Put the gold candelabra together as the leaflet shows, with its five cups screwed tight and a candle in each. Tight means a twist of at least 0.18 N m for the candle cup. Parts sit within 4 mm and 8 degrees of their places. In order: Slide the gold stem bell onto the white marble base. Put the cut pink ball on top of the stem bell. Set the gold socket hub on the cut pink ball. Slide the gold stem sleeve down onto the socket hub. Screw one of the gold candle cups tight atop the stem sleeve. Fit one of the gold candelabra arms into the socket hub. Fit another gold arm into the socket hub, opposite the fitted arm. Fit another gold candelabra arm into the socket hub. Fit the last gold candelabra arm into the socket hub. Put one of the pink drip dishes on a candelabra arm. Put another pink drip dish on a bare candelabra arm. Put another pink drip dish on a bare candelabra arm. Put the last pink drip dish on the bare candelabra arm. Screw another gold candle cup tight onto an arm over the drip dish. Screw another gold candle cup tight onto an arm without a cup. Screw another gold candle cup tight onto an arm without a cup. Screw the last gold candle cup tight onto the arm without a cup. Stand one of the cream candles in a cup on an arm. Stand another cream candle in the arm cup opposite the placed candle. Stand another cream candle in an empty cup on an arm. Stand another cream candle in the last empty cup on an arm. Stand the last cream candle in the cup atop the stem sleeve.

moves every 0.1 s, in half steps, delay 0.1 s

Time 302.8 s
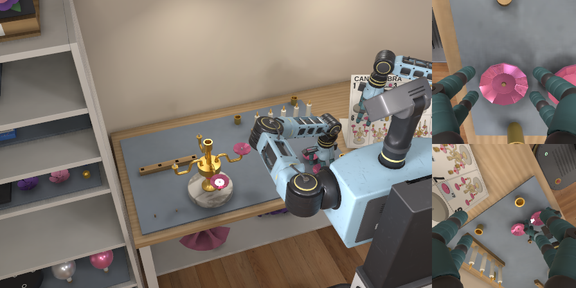C543 R627761571491600503468499405088t519448631i519552632m481551631r481448632e699712534 L589812549500600500470500595070t519543631i519457631m481457631r481543631e529731509

Lt500488500i500512500m500512500r500488500
Lt500498500i500503500m500503500r500497500
Lt500495499i500507499m500509499r500492499
Lt500491498i500514497m500516497r500486497
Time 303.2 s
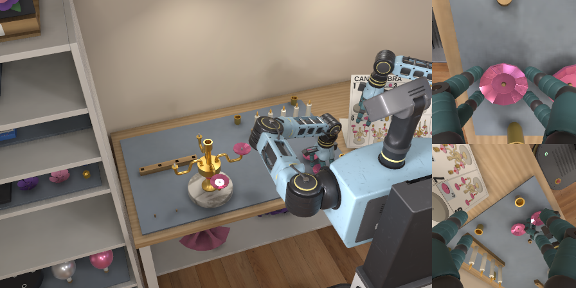C543 R627761571491600503468499405088t519448631i519552632m481551631r481448632e699712534 L589812549500600500470500595050t519533631i519467631m481465631r481534631e529731509

Lt500490498i500516497m500518497r500483497
Lm500518496
L499488498
L498470497i500513497
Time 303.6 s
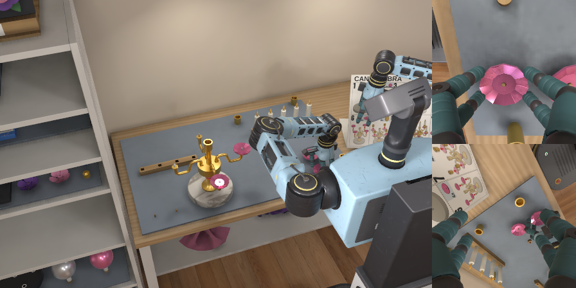C543 R627761571491600503468499405088t519448631i519552632m481551631r481448632e699712534 L589812549500600500470500595046t519531631i519469631m481467631r481533631e529731509

L486440498
L467410500
L442388504500504500500
L424376505500506500500
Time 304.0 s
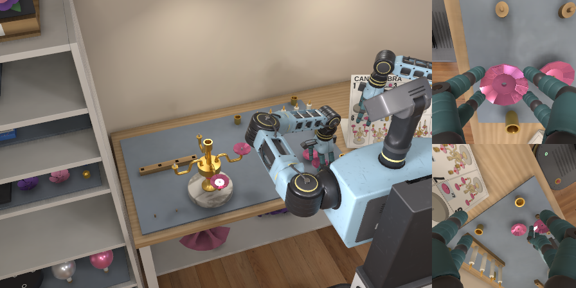C543 R627761571490600502468499405088t519448631i519552632m481551631r481448632e699712534 L586800549500600500470500595046t519531631i519469631m481467631r481533631e525726508

L408374507497508500500
L398378507497510500500
L386388509497510500500
L376402509498510501500
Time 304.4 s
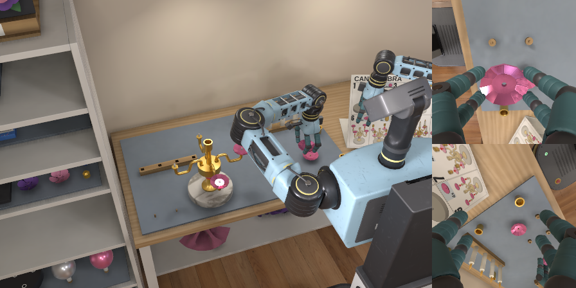C543 R627761571490600502468499405088t519448631i519552632m481551631r481448632e699712534 L569778551501600500475500597046t519531631i519469631m481467631r481533631e513716501

L363420509498510501500
L353438511498510501500
L346452512498510501500
L341468513498510501500e459498456
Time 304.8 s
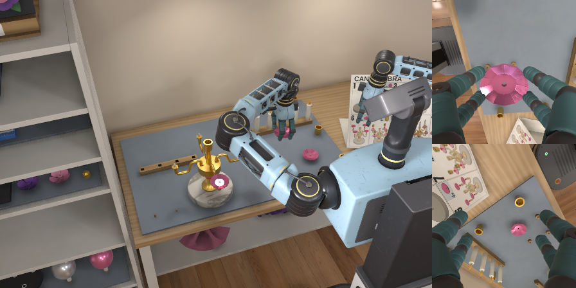C543 R627761571490600503468499405088t519448631i519552632m481551631r481448632e699712533 L545765553501600499481501598046t519531631i519469631m481467631r481533631e502712491

L340480511498510501500e465500461
L338490512498510501500e473504468
L338496512500510503500
L338500512500510503500
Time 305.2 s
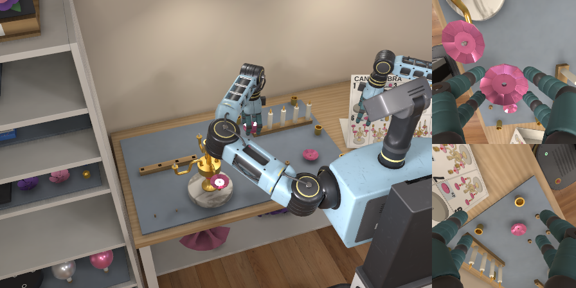C543 R627761571491600503468499405088t519448631i519552632m481551631r481448632e700712533 L517761555502600498487502599046t519531631i519469631m481467631r481534631e495712484

L343504511500510503500
L352510510500508503500
L375514507500508503500
L406520506
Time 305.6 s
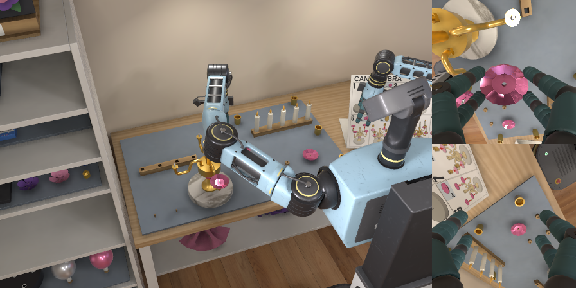C543 R627761571491600503468499405088t519448631i519552632m481551631r481448632e700712533 L490762558502600497492503600045t519531631i519469631m481467631r481534631e493714482

L442518504
L473512501501502502500
hold
hold
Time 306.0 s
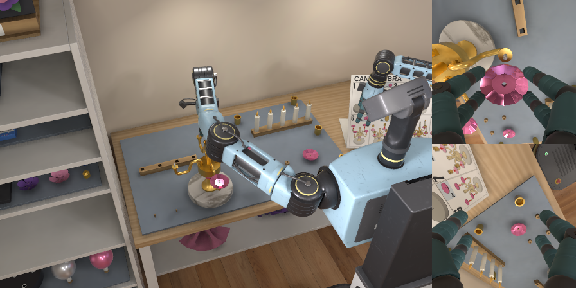C543 R627761571491600503468499405088t519448631i519552632m481551631r481448632e700712533 L480765559501600497495503600045t519531631i519469631m481467631r481534631e495716485

L500498497
hold
L498498497
L495500496
L490500497
L489502498
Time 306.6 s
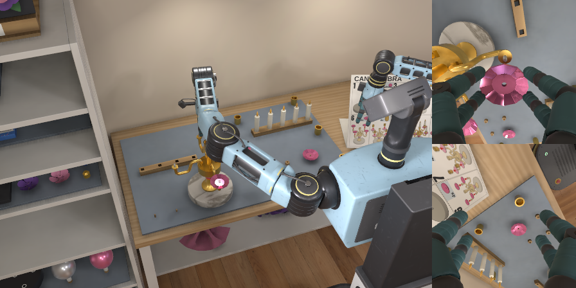C543 R627761571491600503468499405088t519448631i519552632m481551631r481448632e699712533 L479765559501600498495502600045t519531631i519469631m481467631r481534631e495716485

L489502498
L488502497
L489502496
L489500496
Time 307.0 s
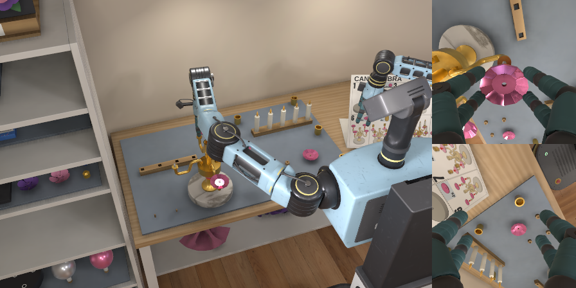C543 R627761571491600503468499405088t519448631i519552632m481551631r481448632e699712533 L477765559501600498495502600045t519531631i519469631m481467631r481534631e495716486

L489500496
L488500497
L488502497
L489502498i501512498
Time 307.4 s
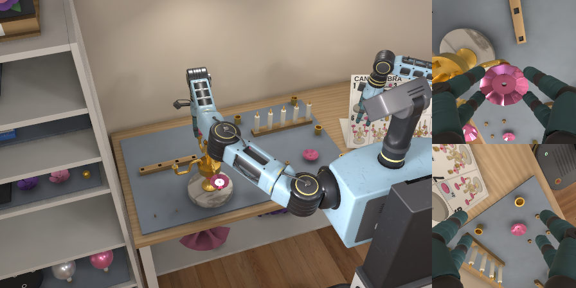C543 R627761571491600503468499405088t519448631i519552632m481551631r481448632e700712533 L475765559501600498495502600045t519531631i519469631m481467631r481534631e496717486

L490502497i501512498
L492504496i501512498
L493506498i501512498m501517497
L498508497i501512498m501517497
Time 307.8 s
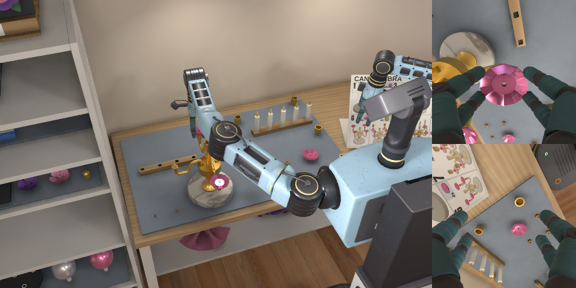C543 R627761571491600503468499405088t519448631i519552632m481551631r481448632e700712533 L473766559501600498495502600046t519531631i519469631m481467631r481533631e496717487

L500508497i501513497m501517496r501483496
L500506497
L500506497
L502508496
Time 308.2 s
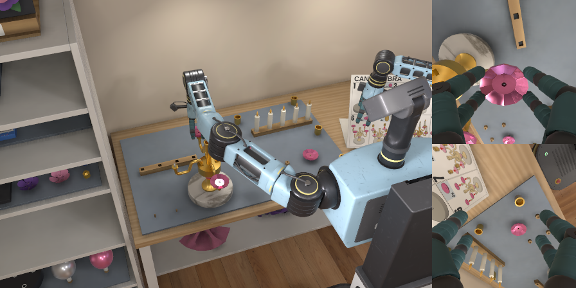C543 R627761571491600503468499405088t519448631i519552632m481551631r481448632e700712533 L472768559501600498495503600046t519531631i519469631m481467631r481533631e496718487

L502510496
L502512496
L500512497
L502512496
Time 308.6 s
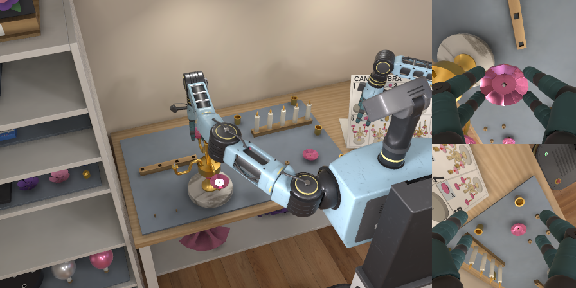C543 R627761571491600503468499405088t519448631i519552632m481551631r481448632e700712533 L472770559501600498495502600046t519531631i519469631m481467631r481533631e496719487

L502508496
hold
L502500499i501512498m501517497r501483497
hold
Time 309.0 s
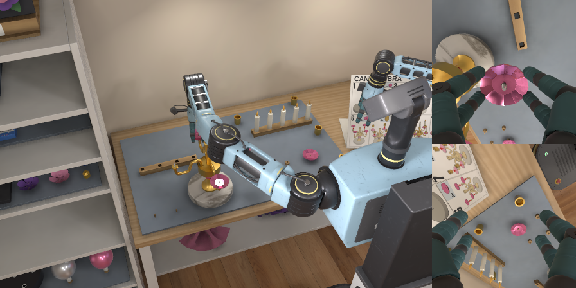C543 R627761571491600503468499405088t519448631i519552632m481551631r481448632e700712533 L472772559501600498495502600046t519531631i519469631m481467631r481533631e496719487

hold
hold
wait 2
L504498495
hold
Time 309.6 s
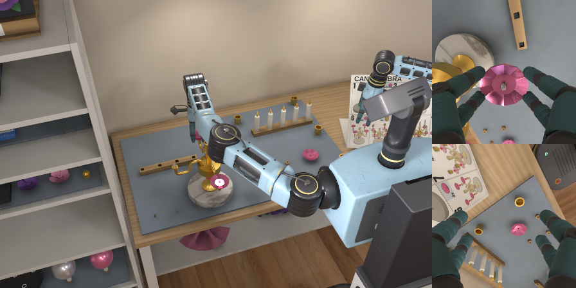C543 R627761571491600503468499405088t519448631i519552632m481551631r481448632e699712533 L472772559501600498495502600046t519531631i519469631m481467631r481533631e496719487

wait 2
Lt500494499i501510498m501513497r501487497
L502500499t500498500i500503500m500504500r500496500
Lt500501500i500499500m500499500r500501500
L503496498t500503500i500497500m500497500r500503500
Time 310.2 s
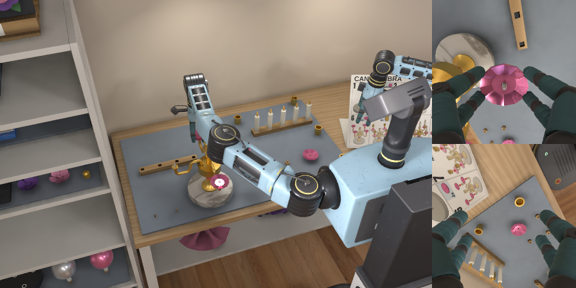C543 R627761571491600503468499405088t519448631i519552632m481551631r481448632e700712533 L472772559501600498495502600046t519531631i519469631m481467631r481534631e495719487

L503482498t500505500i500495500m500495500r500505500
L508466497t500512500i500488500m500489500r500511500
L533456500500502500500t500510500i500490500m500492500r500508500
L562458503500504500500t500506500i500493500m500495500r500505500
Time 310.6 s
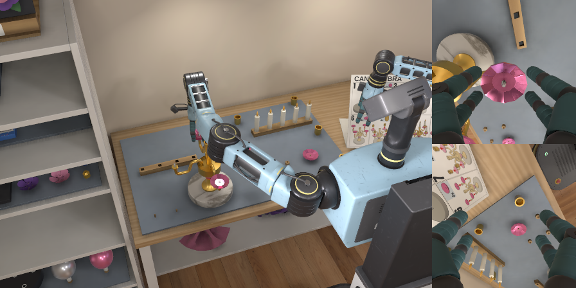C543 R627761571491600503468499405088t519448631i519552632m481551631r481448632e700712533 L472769559501600498495502600058t519537631i519463631m481461631r481539631e496718487

L599466508500512500500i500498500m500499500r500501500
L628476510500520500500
L646484514500526500500e513484510
L654490514500528500500e521486521
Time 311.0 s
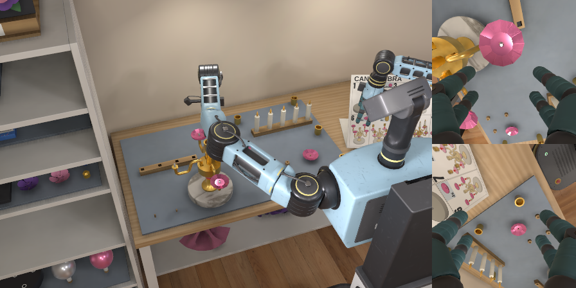C543 R627761571491600503468499405088t519448631i519552632m481551631r481448632e699712533 L487763560500600498501502600070t519543631i519457631m481457631r481543631e495715485

L656498514500530497500e529488528
L656504514500530497500
L655514513500532497500
L654524514502532499500
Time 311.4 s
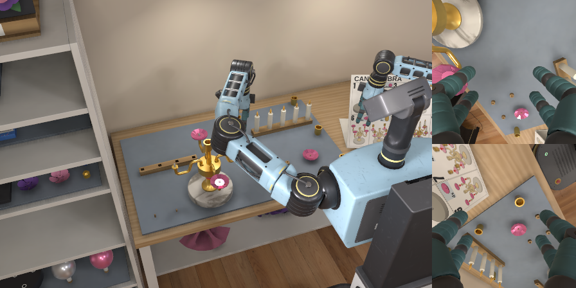C543 R627761571491600503468499405088t519448631i519552632m481551631r481448632e699712534 L515762563499600498519502598070t519543631i519457631m481457631r481543631e499713489

L651536513502532499500
L648546513502530499500
L644558511500530497500
L640568512500532497500
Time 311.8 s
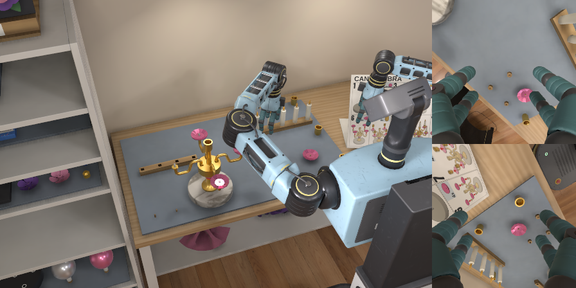C543 R627761571491600503468499405088t519448631i519552632m481551631r481448632e699712534 L542768566499600499538502593070t519543631i519457631m481457631r481543631e509714498

L634578511500532497500
L627586512503532498500
L614588508503528498500
L602584508503526498500
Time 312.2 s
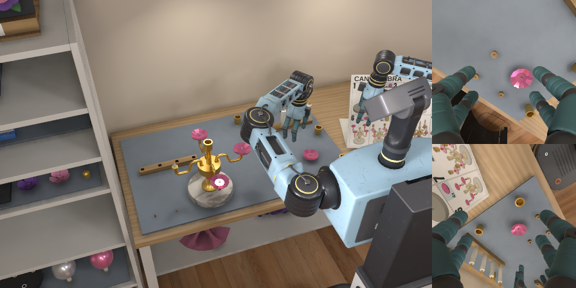C543 R627761571491600503468499405088t519448631i519552632m481551631r481448632e699712533 L566781569499600498555502584070t519543631i519457631m481457631r481543631e523721507

L578570506502522499500
L555552503502516499500
L528530501
hold
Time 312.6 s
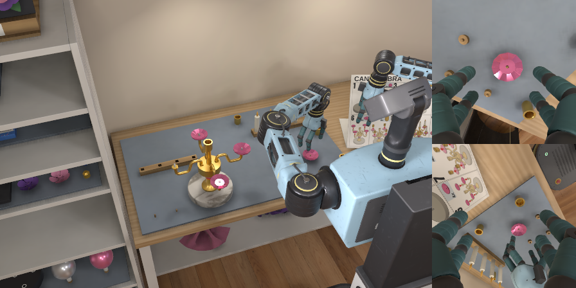C543 R627761571491600503468499405088t519448631i519552632m481551631r481448632e699712534 L582794570499600499566501575070t519543631i519457631m481457631r481543631e536728511

L500502497
hold
hold
hold
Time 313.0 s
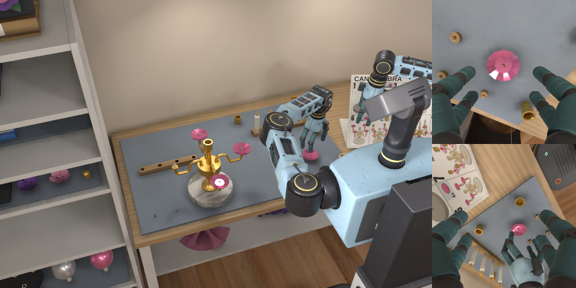C543 R627761571491600503468499405088t519448631i519552632m481551631r481448632e699712534 L583796570500600499567501574070t519543631i519457631m481457631r481543631e537729511

hold
L496498498
hold
hold
hold
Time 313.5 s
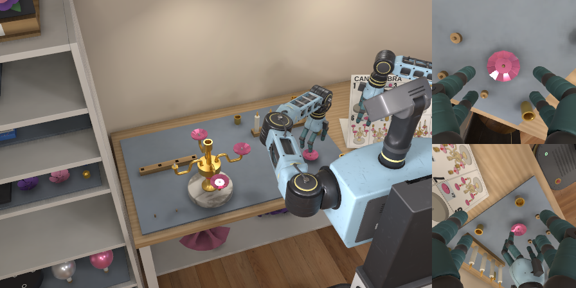C543 R627761571491600503468499405088t519448631i519552632m481551631r481448632e699712534 L583796571500600499567501574070t519543631i519457631m481457631r481543631e536729511

L496516495
L496536495503500500500
L496560495
L498570497
L498566497
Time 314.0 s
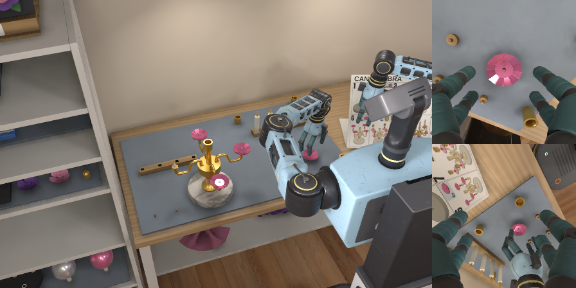C543 R627761571490600503468499405088t519448631i519552632m481551631r481448632e699712534 L582801570500600500567500574070t519543631i519457631m481457631r481543631e536731511

L498552497
L499530498
hold
hold
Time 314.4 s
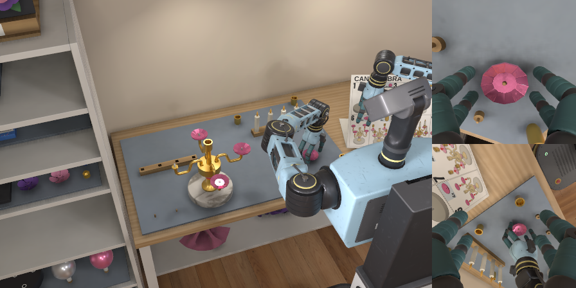C543 R627761571491600503468499405088t519448631i519552632m481551631r481448632e699712534 L582812570500600500567500574070t519543631i519457631m481457631r481543631e538737510

hold
L499498496t500493500i500506500m500506500r500494500
L502498496500502497500t500487500i500512500m500512500r500488500
Lt500488500i500512500m500512500r500488500
Lt500493500i500511500m500511500r500488500
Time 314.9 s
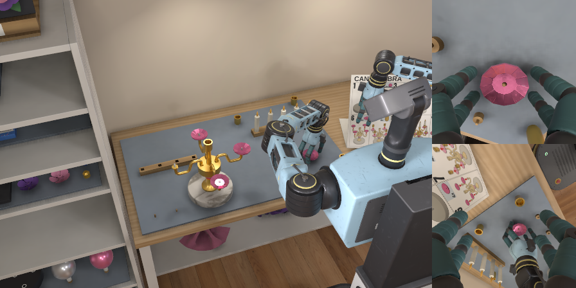C543 R627761571490600503468499405088t519448631i519552632m481551631r481448632e699712534 L583812570500600500567500574060t519537631i519461631m481461631r481539631e538737510

L499498496500500500500i500505499m500505499r500495499
Lt499493499i500510498m500511498r500490498
Lt499489498i500516497m500517497r500484497
Li500515497m500516497
Lt500490498
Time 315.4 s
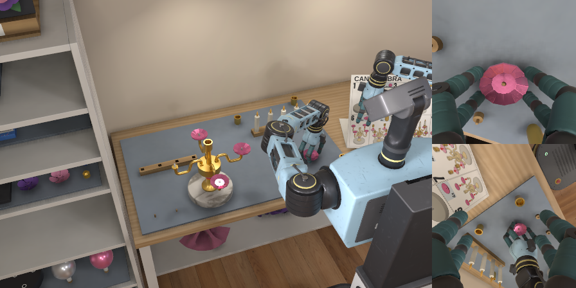C543 R627761571491600502468499405088t519448631i519552632m481551631r481448632e699712534 L583812570500600500568500574048t519532631i519468631m481467631r481533631e538737510

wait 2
L499496496
L499480496
L496458495
L483426491500498500500
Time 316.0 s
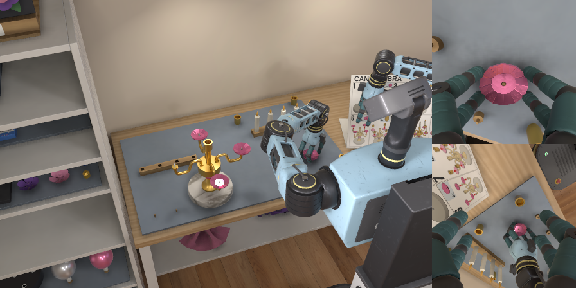C543 R627761571491600502468499405088t519448631i519552632m481551631r481448632e699712533 L583811570500600500568500574047t519531631i519468631m481467631r481533631e538736510

L464402485500494500500
L443384478500488500500
L428374472499484498500
L419370466497478500500
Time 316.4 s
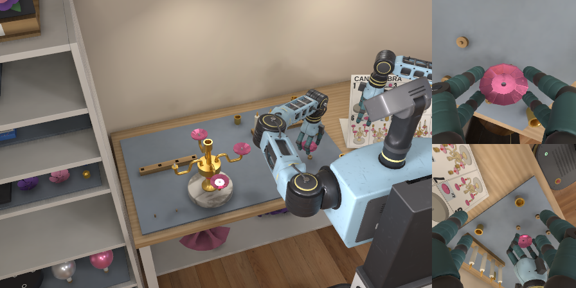C543 R627761571490600502468499405088t519448631i519552632m481551631r481448632e699712533 L578796568501600501565499576046t519531630i519468631m481467631r481533631e529728509

L415372464497474500500e427430460
L409376463497472500500e430436455
L403382461497470500500
L392392457497470500500
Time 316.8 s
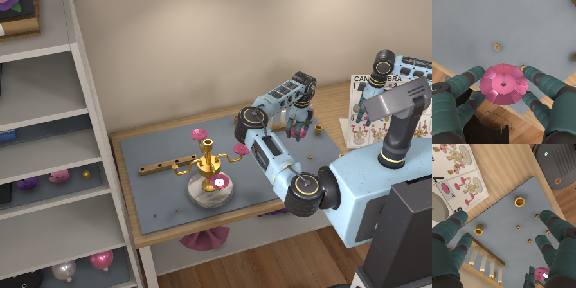C543 R627761571490600502468499405088t519448631i519552632m481551631r481448632e700712533 L563773563501600501553499584046t519531630i519468631m481467631r481533631e515716502

L382404454497470500500
L374420450497472500500
L367434448498472501500
L362448444498470501500
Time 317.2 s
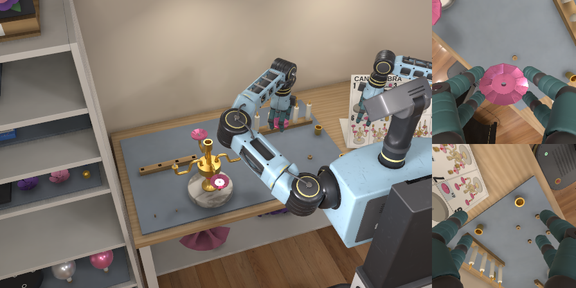C543 R627761571490600502468499405088t519448631i519552632m481551631r481448632e700712533 L543756555502600501537499593046t519531630i519468631m481467631r481533631e501709490

L359458444498470501500
L355470442497470500500
L355480442497470500500
L352490441498470501500e462512423
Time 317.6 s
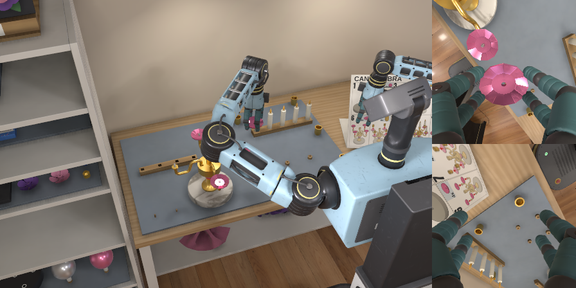C543 R627761571490600502468499405088t519448631i519552632m481551631r481448632e700712533 L519748545502600501520499598046t519531630i519468631m481467631r481533631e490709475

L352496441498470501500e469512426
L352502441498470501500
L354506440498470501500
L355510442498472501500
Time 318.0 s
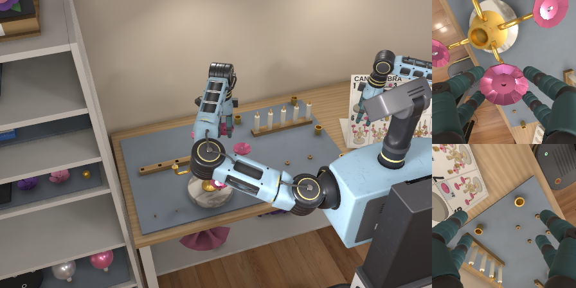C543 R627761571491600503468499405088t519448631i519552632m481551631r481448632e699712534 L493746535503600501502499600046t519531630i519468631m481467631r481533631e484712461

L358516442498472501500
L372524447498474501500
L393536456498476501500
L429556469500478503500
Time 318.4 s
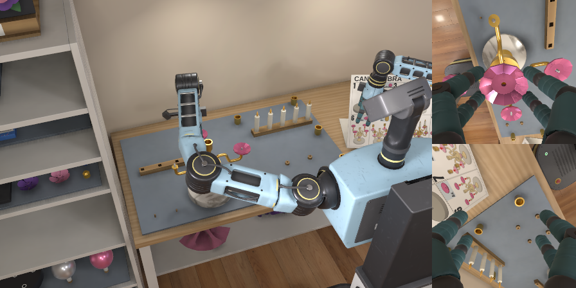C543 R627761571491600503468499405088t519448631i519552632m481551631r481448632e699712534 L468749526504600501485500599046t519531630i519468631m481467631r481533631e481715453

L462572483500480503500
L486572491500484503500
L496562495500488500500
L500538497
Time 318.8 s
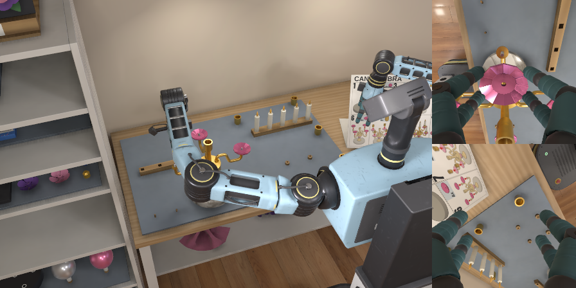C543 R627761571491600503468499405088t519448631i519552632m481551631r481448632e699712534 L458760522503600501473500596046t519531630i519468631m481467631r481533631e480719450

hold
hold
L503498498
hold
hold
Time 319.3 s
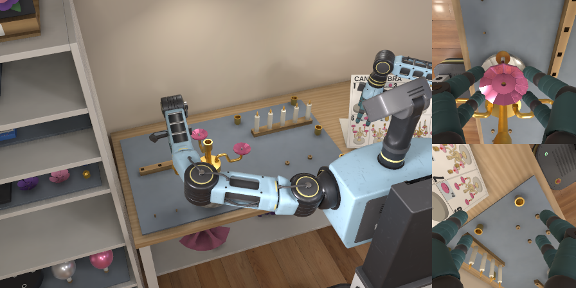C543 R627761571491600503468499405088t519448631i519552632m481551631r481448632e699712534 L458766522503600501470500595046t519531630i519468631m481467631r481533631e480721449

L498498497
L494498495
L491500494
L490500493
L488500494501500502500
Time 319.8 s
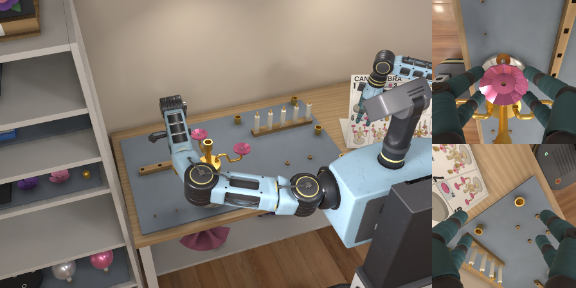C543 R627761571491600503468499405088t519448631i519552632m481551631r481448632e699712534 L457766522503600501470500595046t519531630i519468631m481467631r481533631e480721449

L490500493
L490500493
L490500493
L490500493
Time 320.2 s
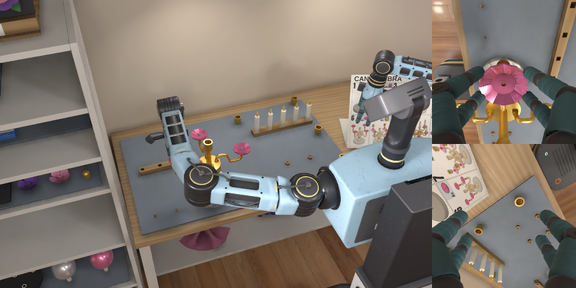C543 R627761571491600503468499405088t519448631i519552632m481551631r481448632e699712534 L455766521503600501470500595046t519531630i519468631m481467631r481533631e480721448

L491500494
L491500494
L492502496
L496506495
